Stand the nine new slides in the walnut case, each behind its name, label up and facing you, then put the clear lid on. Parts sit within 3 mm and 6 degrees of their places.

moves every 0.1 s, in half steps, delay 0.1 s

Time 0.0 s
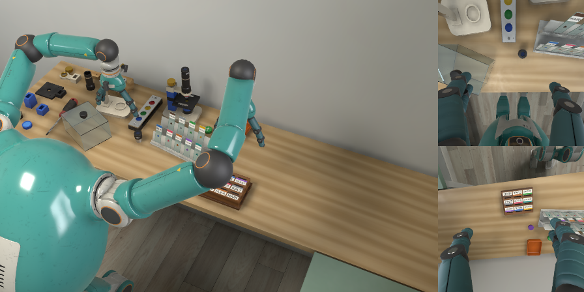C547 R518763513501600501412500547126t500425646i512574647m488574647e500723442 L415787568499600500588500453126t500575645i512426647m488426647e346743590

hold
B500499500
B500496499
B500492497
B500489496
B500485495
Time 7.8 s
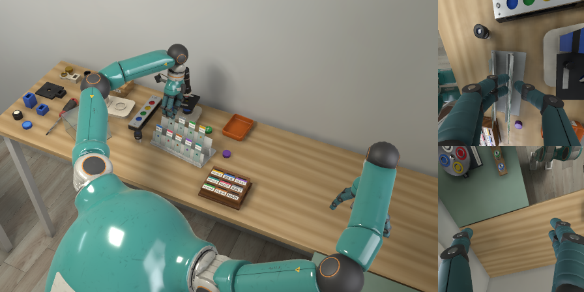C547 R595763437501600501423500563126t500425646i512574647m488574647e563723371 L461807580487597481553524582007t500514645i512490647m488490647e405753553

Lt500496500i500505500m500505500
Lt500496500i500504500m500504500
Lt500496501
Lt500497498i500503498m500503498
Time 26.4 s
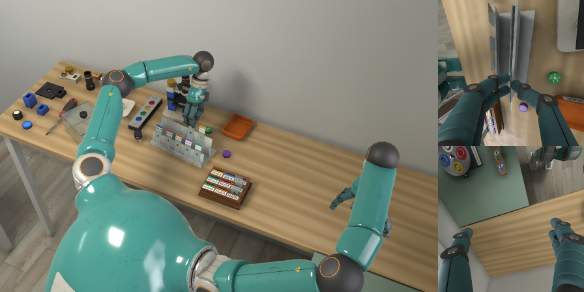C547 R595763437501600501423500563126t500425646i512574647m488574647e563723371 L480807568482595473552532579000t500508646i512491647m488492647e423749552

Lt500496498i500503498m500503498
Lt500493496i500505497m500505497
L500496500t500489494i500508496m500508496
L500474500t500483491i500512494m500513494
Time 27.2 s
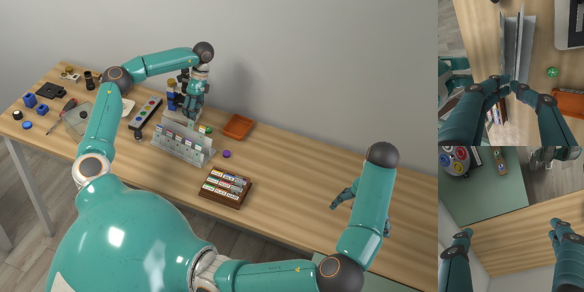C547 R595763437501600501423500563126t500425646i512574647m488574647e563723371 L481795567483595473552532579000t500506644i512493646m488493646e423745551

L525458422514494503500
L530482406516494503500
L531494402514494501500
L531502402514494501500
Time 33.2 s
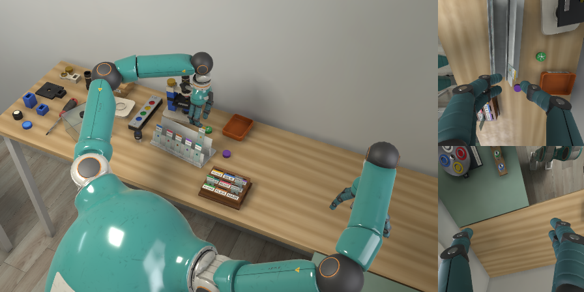C547 R595763437501600501423500563126t500425646i512574647m488574647e563723371 L488797561496600494554507584027t500523645i512478647m488478646e418740550

L505536508475500518500t500495500i500505500m500505500
L502534502479500515500i500505500
L500530500487500509500t500495500i500505500m500505500
L498522498t500495500i500505500m500505500
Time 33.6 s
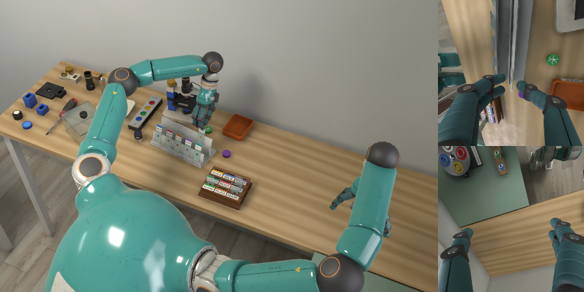C547 R595763437501600501423500563126t500425646i512574647m488574647e563723371 L489804563484596476552529580017t500517645i512484647m488483646e429747551

L496512498i500505500m500505500
Lt500495500i500505500m500505500
L500500500t500495500i500506500m500505500
Li500506500m500505500
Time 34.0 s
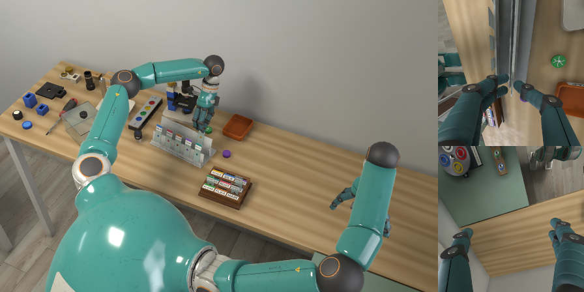C547 R595763437501600501423500563126t500425646i512574647m488574647e563723371 L489807563482595473552532580006t500512645i512489647m488488647e429748551

Lt500495500i500505500m500505500
Lt500499500i500501500m500501500
L500496500t500496498i500504498m500503499
L500474500t500489494i500509495m500508496
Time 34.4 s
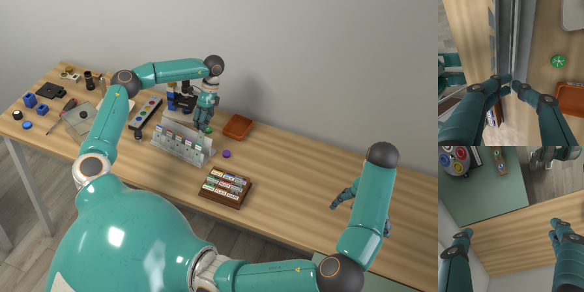C547 R595763437501600501423500563126t500425646i512574647m488574647e563723371 L489807563483595474552532580000t500509646i512493647m488492647e429748551

L500448498t500482490i500514492m500513493
L505424490t500481489i500515492m500515492
L510416477502500500500
L524432448510496501500i500515493
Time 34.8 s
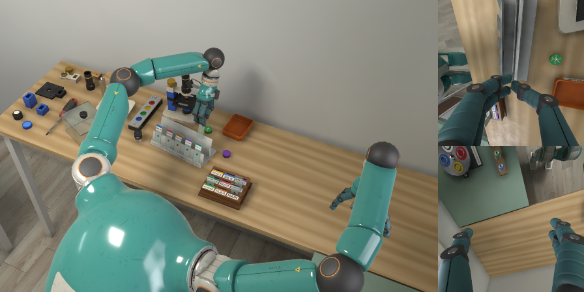C547 R595763437501600501423500563126t500425646i512574647m488574647e563723371 L489797562483595474552531580000t500507644i512495646m488494646e430744550

L535460421520492505500e513456481
L542484407524490504500
L543496403524490504500
L545504403524490502500
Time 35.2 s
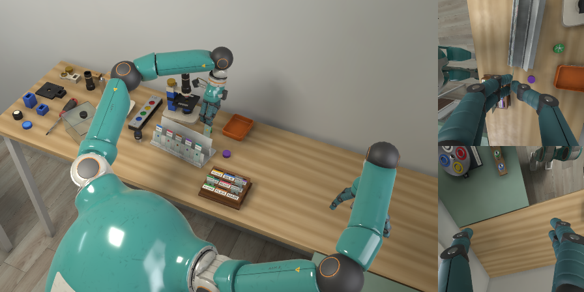C547 R595763437501600501423500563126t500425646i512574647m488574647e563723371 L496787548482597485547522585000t500507644i512495646m488494646e433736546

L544514407522490502500
L533542428516492503500
L523566452510496501500
L510568477504498500500
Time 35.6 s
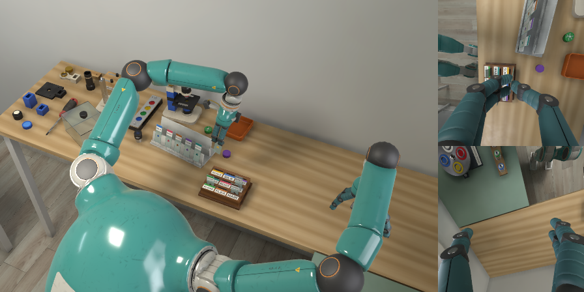C547 R595763437501600501423500563126t500425646i512574647m488574647e563723371 L505791529480598500541508591000t500507644i512495646m488494646e443732541

L504552494
L500532500
L500514500e502500500
L500504500
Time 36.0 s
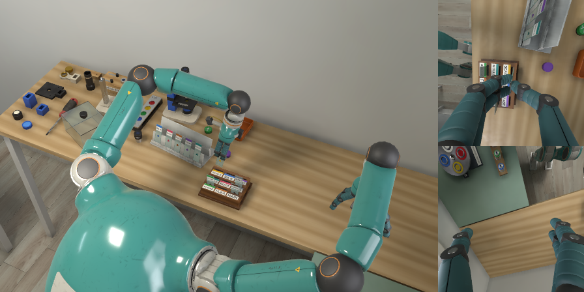C547 R595763437501600501423500563126t500425646i512574647m488574647e563723371 L506802526480598502540507591000t500507644i512495646m488494646e445737542

hold
hold
hold
L498504498500494500500
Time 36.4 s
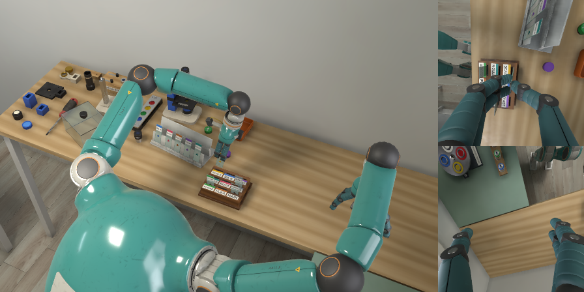C547 R595763437501600501423500563126t500425646i512574647m488574647e563723371 L506803526480598502540507591000t500507644i512495646m488494646e445736542

L498510494500490500500
L498514494
L502514498
L506512498
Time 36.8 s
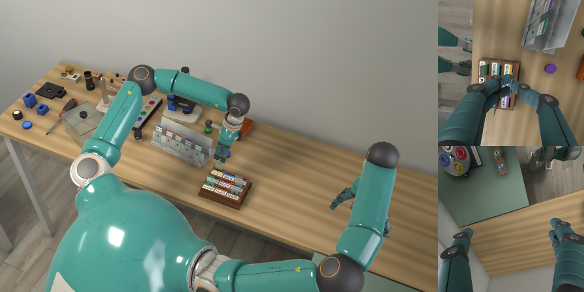C547 R595763437501600501423500563126t500425646i512574647m488574647e563723371 L506804525480598501536507593000t500507644i512495646m488494646e445737542

L506512498498498498500
L494514504493498486500
L481518509488500477500
L479522509488500475500
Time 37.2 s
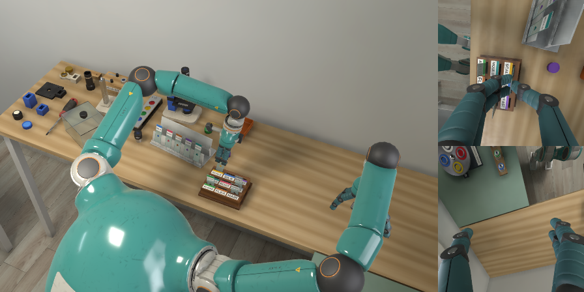C547 R596763437501600501423500563126t500425646i512574647m488574647e563723371 L506807525483599499536507593000t500507644i512495646m488494646e444738544

L484522507491500483500
L494516502495500490500
L500510500
L500504500500500500500
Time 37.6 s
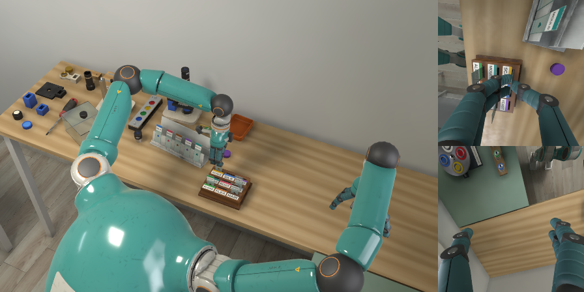C547 R595763437501600501423500563126t500425646i512574647m488574647e563723371 L503812527497600492537508593000t500507644i512495646m488494646e433742548

hold
hold
hold
L500504500t500491496i500508497m500507497
Lt500499500i500501500m500501500
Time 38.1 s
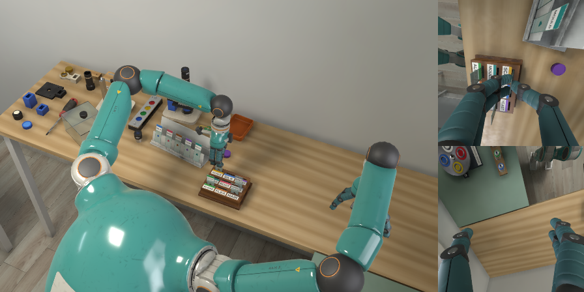C547 R595763437501600501423500563126t500425646i512574647m488574647e563723371 L503812527497600492537508593000t500507644i512495646m488494646e433742548

L500502500t500502500i500499500m500499500
L500492500t500503500i500497500m500497500
L500470500t500503499i500496499m500496499
L494446504t500508500i500490500m500492500
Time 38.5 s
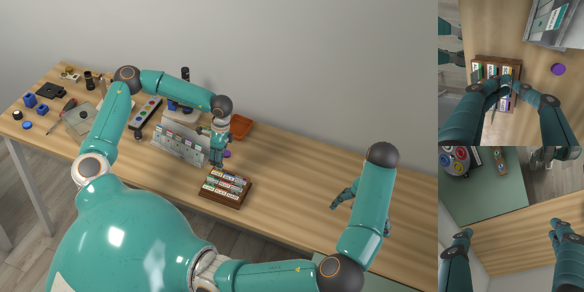C547 R595763437501600501423500563126t500425646i512574647m488574647e563723371 L503811527497600492537509593001t500510645i512493647m488491646e433742548

L475434520502502500500t500516500i500483500m500485500
L454436537502506500500t500514501m500486501
L433462553502508500500e424484505
L422490562502508498500
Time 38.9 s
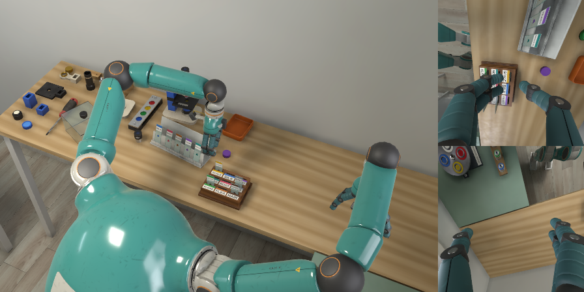C547 R595763437501600501423500563126t500425646i512574647m488574647e563723371 L497799532497600493540507592029t500524645i512478647m488478646e426737548

L418506566504508498500
L416508566504508500500t500501500
L416508566504508500500
L418508566504508500500
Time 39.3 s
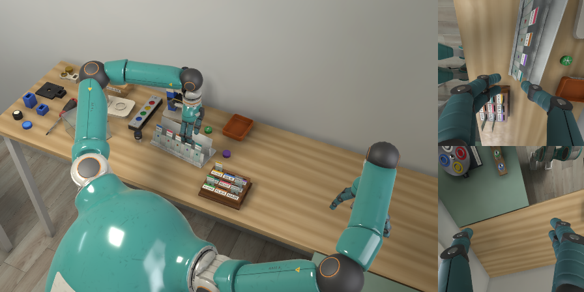C547 R595763437501600501423500563126t500425646i512574647m488574647e563723371 L479799546498600496545505589033t500526645i512475647m488475647e407738549

L416508566504510500500e421508485
L416508566504510500500e423506481
L418508566504508498500
L422508564504508498500
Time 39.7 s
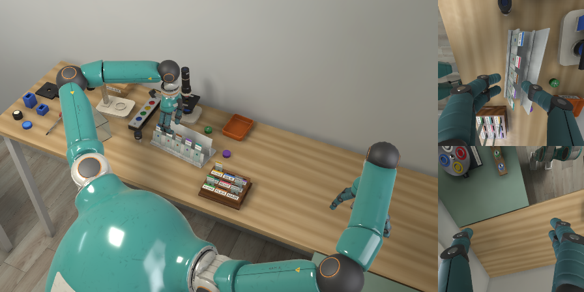C547 R595763437501600501423500563126t500425646i512574647m488574647e563723371 L461801560499600498551502586034t500526645i512475647m488475647e390741546

L435508553502506500500
L454504537502504500500
L475502520
L491500509
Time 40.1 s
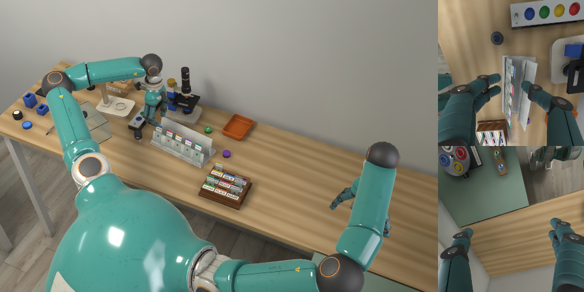C547 R595763437501600501423500563126t500425646i512574647m488574647e563723371 L449802570500600500554500584034t500526645i512475647m488475647e379743543

hold
L500500500
hold
hold
L504508506492500507500t500496500i500504500m500504500
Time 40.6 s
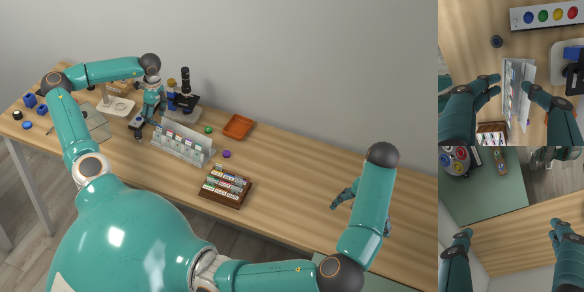C547 R595763437501600501423500563126t500425646i512574647m488574647e563723371 L448802570500600500554500584034t500526645i512475647m488475647e378743542

L507518510483500513500t500495500i500505500m500505500
L509528511475500518500m500505500
L509532509473500518500t500495500i500505500m500505500
L504536504475500516500t500495500i500505500m500505500
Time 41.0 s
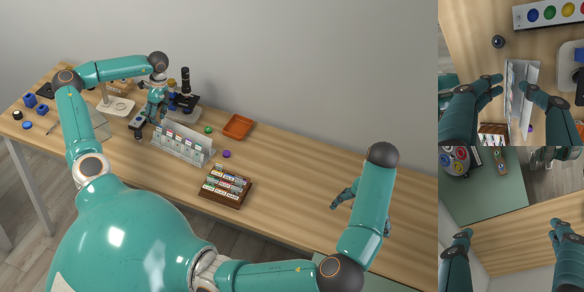C547 R596763437501600501423500563126t500425646i512574647m488574647e563723371 L449806572491599486554517583025t500522645i512480647m488480647e386744546

L502534500479500513500t500495500i500505500m500505500
L498528498489500509500t500495500i500505500m500505500e529506510
L498522496496500504500t500495500i500505500m500505500
L498512498t500495500i500505500m500505500
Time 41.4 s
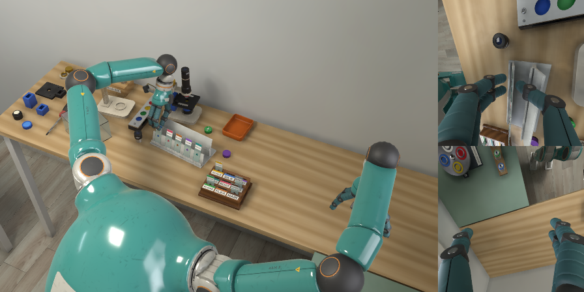C547 R596763437501600501423500563126t500425646i512574647m488574647e563723371 L449813572482595474552531580013t500516645i512485647m488485647e395747550

Lt500495500i500505500m500505500
Lt500495500i500505500m500505500
Lt500495500i500505500m500505500
Lt500495500i500505500m500505500
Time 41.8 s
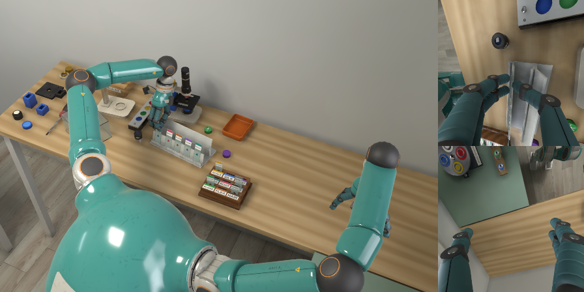C547 R595763437501600501423500563126t500425646i512574647m488574647e563723371 L449814572482595474551531580002t500510645i512491647m488491647e395747550

Lt500499500i500501500m500501500
L500496500t500495498i500504498m500504498
L500472500t500489493i500509495m500509495
L500444500t500482490i500514493m500514493
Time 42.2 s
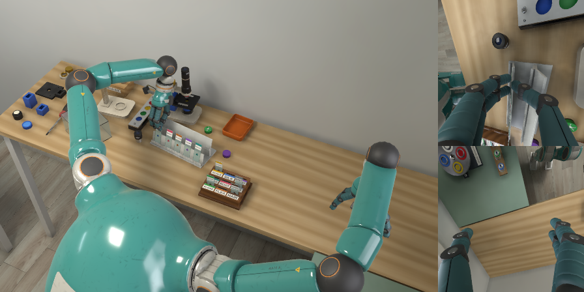C547 R595763437501600501423500563126t500425646i512574647m488574647e563723371 L449813572482595474551531580000t500508646i512493647m488493647e395747550

L502418498t500481489i500515493m500515493
L508404493m500515493
L529412478502498500500
L551432460506498502500
